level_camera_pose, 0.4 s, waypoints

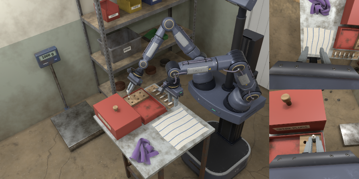R -154 1198 1384, -53 76 -37, -58 0 82, 10. L 120 992 1027, 1 100 0, -57 0 82, 36. Base. Camera 1301, -6 65 76, 100 9 0
R462799596447576463442500582010 L530748507501600500443500582036 B500500500

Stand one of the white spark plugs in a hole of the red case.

R461801596443572460442500582000 L530748507500600500443500582036 B501500500
